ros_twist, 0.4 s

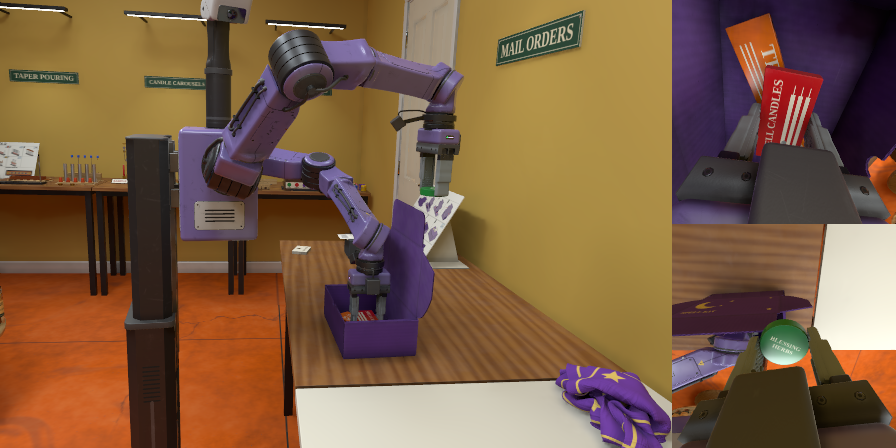R 480 -320 1178, 0 0 -100, 6 -100 0, 55. L 393 -185 838, 0 0 -100, -100 7 0, 54. Base. Camera 3 -1314 1306, 25 95 -19, 97 -25 4

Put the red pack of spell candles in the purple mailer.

right_twist: {linear: {x: 0.000, y: 0.000, z: 0.000}, angular: {x: 0.00, y: 0.00, z: 0.00}}
right_gripper: {position: 0.051}
left_twist: {linear: {x: 0.000, y: 0.002, z: -0.004}, angular: {x: 0.00, y: 0.00, z: 0.00}}
left_gripper: {position: 0.049}
cmd_vel: {linear: {x: 0.000, y: 0.000}, angular: {z: 0.000}}
